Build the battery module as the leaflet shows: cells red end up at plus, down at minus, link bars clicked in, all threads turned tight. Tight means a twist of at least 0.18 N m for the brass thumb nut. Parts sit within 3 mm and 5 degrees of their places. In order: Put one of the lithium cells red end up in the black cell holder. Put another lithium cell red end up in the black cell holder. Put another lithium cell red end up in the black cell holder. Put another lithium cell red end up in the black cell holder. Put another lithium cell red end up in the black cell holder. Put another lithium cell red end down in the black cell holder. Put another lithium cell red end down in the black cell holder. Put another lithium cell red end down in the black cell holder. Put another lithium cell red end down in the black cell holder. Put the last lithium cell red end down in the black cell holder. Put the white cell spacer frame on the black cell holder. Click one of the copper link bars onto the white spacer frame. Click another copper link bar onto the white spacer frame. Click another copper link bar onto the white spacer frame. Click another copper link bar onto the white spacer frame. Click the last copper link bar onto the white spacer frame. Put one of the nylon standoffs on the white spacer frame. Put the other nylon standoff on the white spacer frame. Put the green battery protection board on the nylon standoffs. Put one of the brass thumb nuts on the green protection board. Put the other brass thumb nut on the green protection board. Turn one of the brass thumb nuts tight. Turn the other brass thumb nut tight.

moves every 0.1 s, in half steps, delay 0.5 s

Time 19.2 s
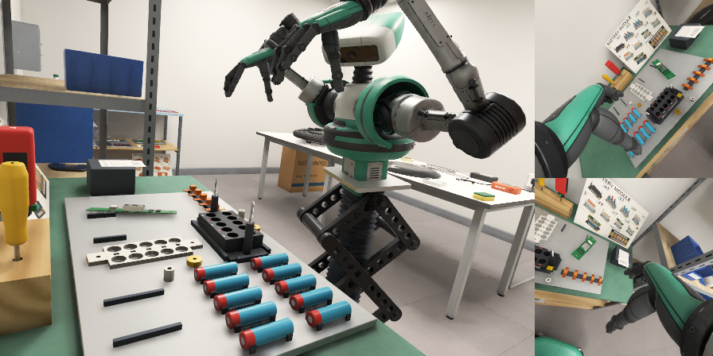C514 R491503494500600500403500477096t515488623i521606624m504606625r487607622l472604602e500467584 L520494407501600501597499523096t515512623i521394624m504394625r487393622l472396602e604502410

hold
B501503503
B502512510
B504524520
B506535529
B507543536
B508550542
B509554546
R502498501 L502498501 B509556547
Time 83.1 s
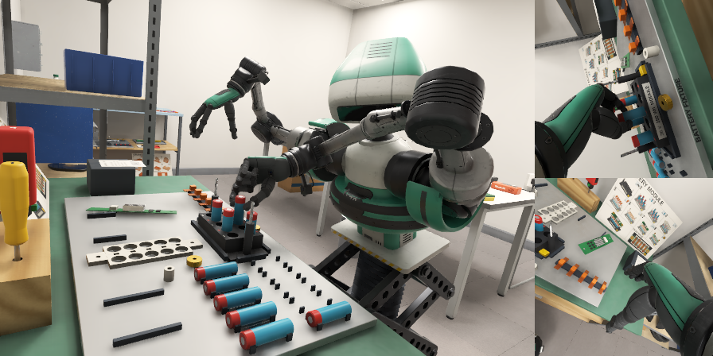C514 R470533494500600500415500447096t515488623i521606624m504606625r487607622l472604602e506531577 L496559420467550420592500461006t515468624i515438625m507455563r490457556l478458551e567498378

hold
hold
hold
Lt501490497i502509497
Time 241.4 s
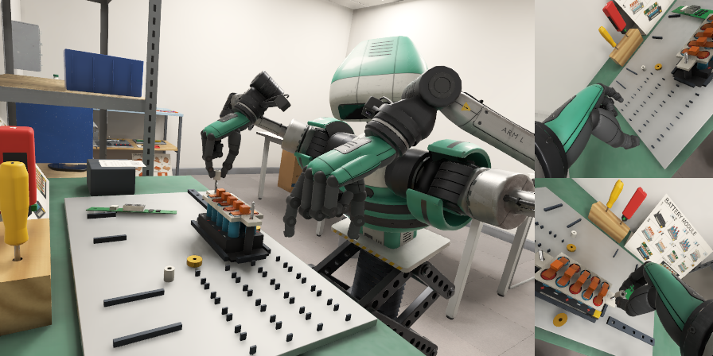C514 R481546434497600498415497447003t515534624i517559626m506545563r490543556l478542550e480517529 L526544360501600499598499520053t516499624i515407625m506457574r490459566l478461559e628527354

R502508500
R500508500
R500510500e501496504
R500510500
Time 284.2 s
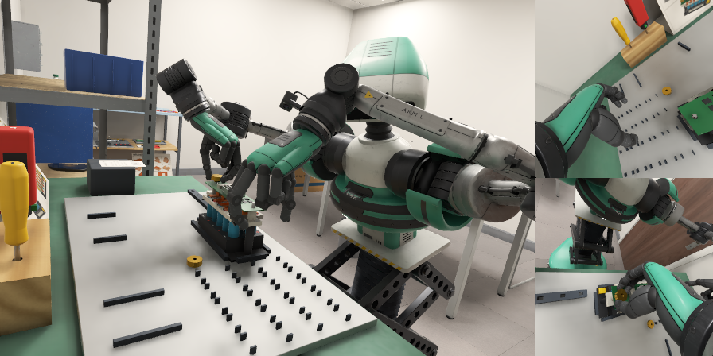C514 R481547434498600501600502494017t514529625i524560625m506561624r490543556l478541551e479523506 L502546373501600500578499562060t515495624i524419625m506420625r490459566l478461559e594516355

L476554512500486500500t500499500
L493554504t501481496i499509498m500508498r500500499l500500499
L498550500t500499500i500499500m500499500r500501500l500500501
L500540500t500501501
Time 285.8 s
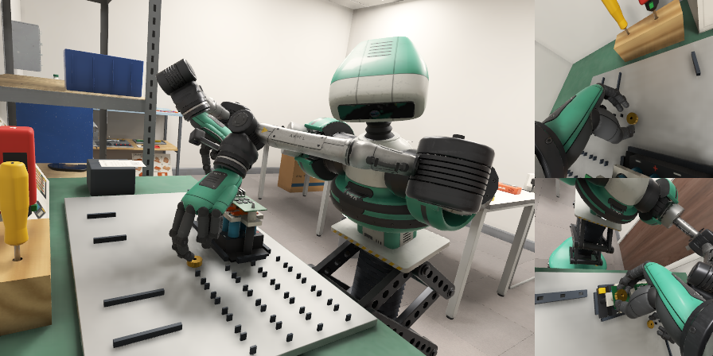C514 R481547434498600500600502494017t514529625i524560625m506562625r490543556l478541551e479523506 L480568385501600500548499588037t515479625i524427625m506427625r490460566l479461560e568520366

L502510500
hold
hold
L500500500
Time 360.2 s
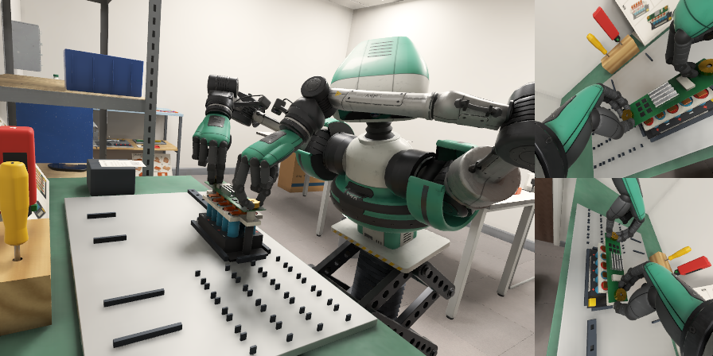C514 R481548434500600500503500400029t515525625i524568625m507569625r490540566l479539560e484515541 L503549399502600499584499554014t521467624i524436626m506440625r490459557l479459552e593499363

L500498502500518500500t492467484r500499500
L500498502502514500500
L500498502502510500500
L501498504500508500500t491468484m500514493
L501498504500508500500
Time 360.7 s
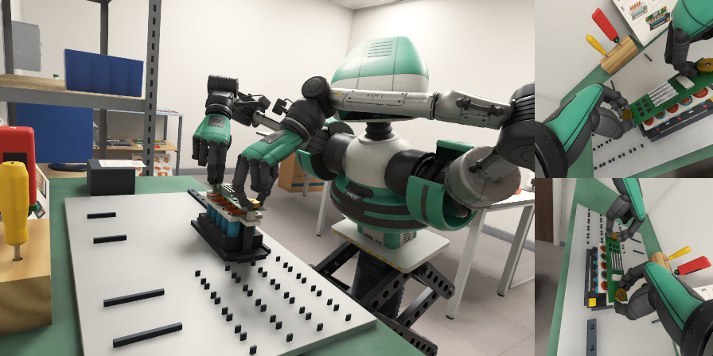C514 R481548434500600500503500400029t515525625i524568625m507569625r490540566l479539560e484515541 L503549399502600499587499550014t521467624i524436626m506440625r490458556l478458551e594500362

L501498504500508500500
L501498504500506500500
Lt490467484
hold
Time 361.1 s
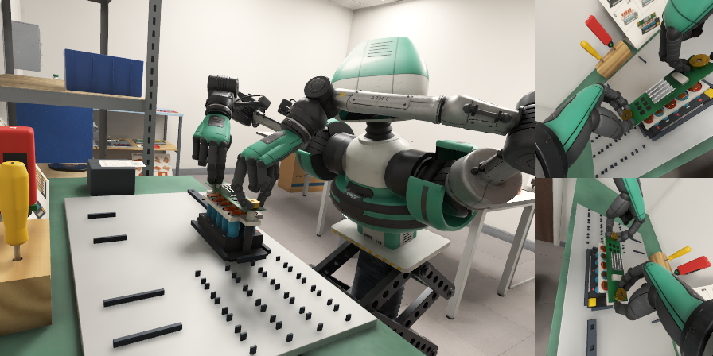C514 R481548434500600500503500400029t515525625i524568625m507569625r490540566l479539560e484515541 L503549399502600499590499543014t520467624i524436626m506440625r490457556l478458551e596502361

Lt489467484
hold
L500498502500500500500
hold
hold
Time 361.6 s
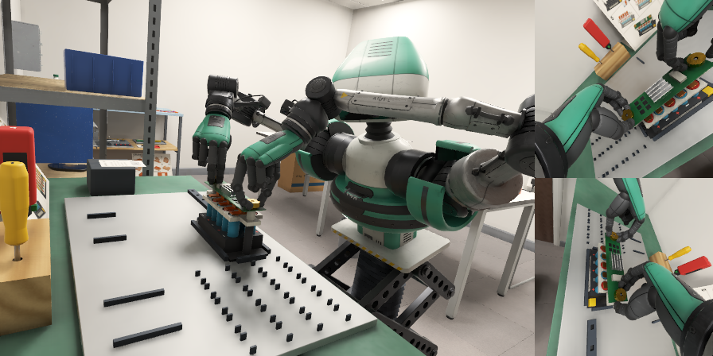C514 R481548434500600500503500400029t515525625i524568625m507569625r490540566l479539560e484515541 L503549399501600499591499541014t520467624i524436626m506440625r490457556l478458551e596502361

hold
L500498502500500500500
hold
hold
Lt489467484
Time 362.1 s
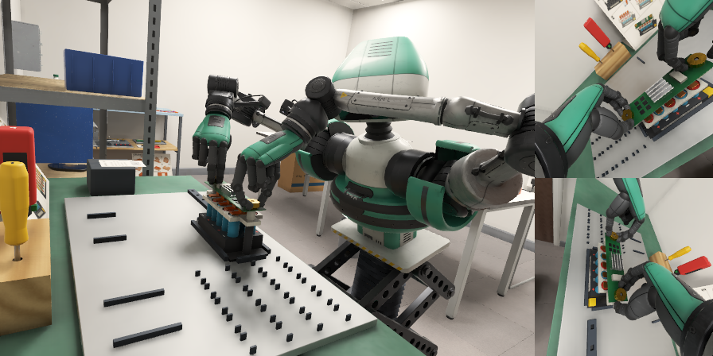C514 R481548434500600500503500400029t515525625i524568625m507569625r490540566l479539560e484515541 L503549399501600499591499541015t519468624i524436626m506440625r490457556l478458551e596502361

R500498500500498500500 Lt492476490i498515495m500510496
R502496500500496500500 Lt497493498i499504499m500503499
R504496499500494500500 Lt501500500i500499500m500499500
R502496500500492500500 Lt501501500i499498500
R500496500500482500500 Lt500501500i500498500m500498500
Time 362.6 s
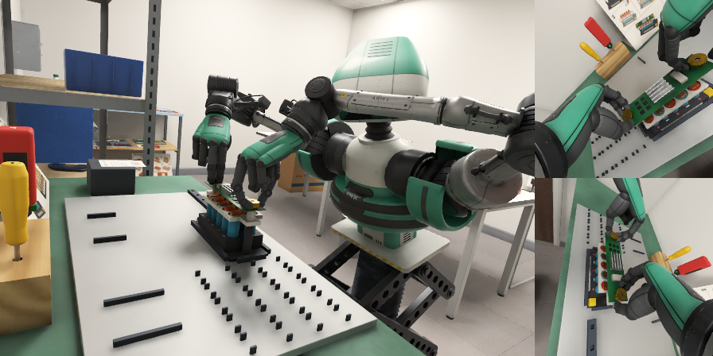C514 R481548434500600500503500400029t515525625i524568625m507569625r490540566l479539560e484515541 L503549399501600499591499542015t518468624i524436626m506440625r490457556l478458551e596502361

R500496500500450500500 Lt499502500i500498500m500498500
R500498500500420500500 L500500500t498506500i500495500m500493500r500501502l500501501
R500498500500408500500e483514440 Lt497506500i499496499m501493499r500502503l500502503
R500498500500406500500 L500500500t497504500i499499499m501493499r500503504l501502506
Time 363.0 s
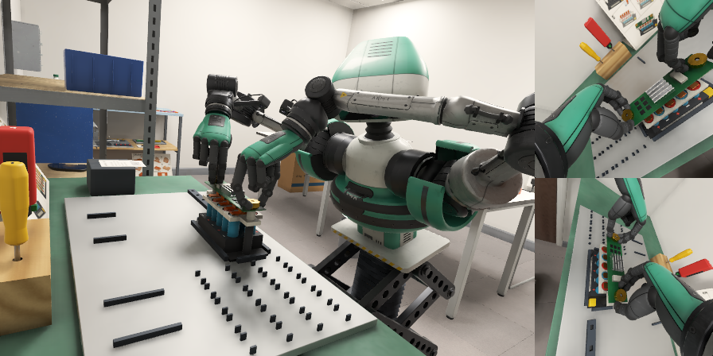C514 R481547434500600500507500400029t515525625i524568625m507569625r490540566l479539560e483515540 L503549399501600499591499542019t519470624i525434626m506438625r490457556l478458551e596502361

R502498500500406500500 Li499502500m500498500r500501506l500501504
R502502500500404500500e494510411 Li500502500r500500504l500500502
R500504500500404500500 Lm500502501r500500502l500500502
R500504500500414500500e508496418 Lm500501500r500500502
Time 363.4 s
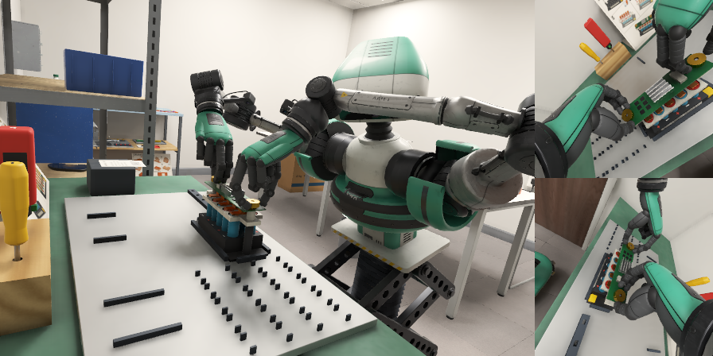C514 R481547434500600500555500417029t515525625i524568625m507569625r490540566l479539560e480519532 L503549399501600499591499541028t518474624i524429626m506432625r490458558l478459552e596502361

R502502500502450501500 Lr500500502
R502498500502484501500 Lr500500502l501500502
R500500502 Lr500500502
hold
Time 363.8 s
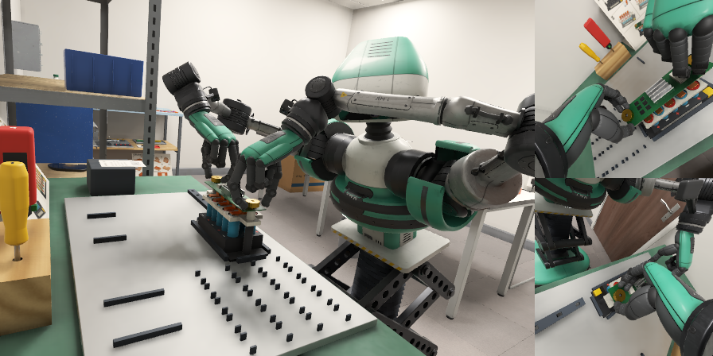C514 R481547434500600499596500474029t515525625i524568625m507569625r490540566l479539560e479521513 L503549399501600499591499541030t516476624i524431625m506430625r490459563l478460556e596502361

Ll500501501
hold
hold
hold
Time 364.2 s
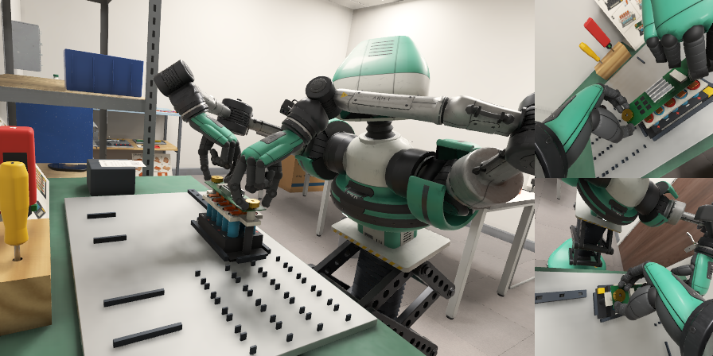C514 R481547434501600500600499496029t515525625i524568625m507569625r490540566l479539560e480520507 L503549399501600499591499541030t516476624i524431625m506431625r490460565l479460559e596502361

R500500500498502500500t500505500i500498500m500497500
R500500500498504500500t500506500i500492500m500495500
R500500500500506500500t500506500i500491500m500495500
R502500500500508500500t500500499i500496500m500495500
R502500500500508500500i500501500m500495500
R500500500500514500500t501509498i499496499m499497499
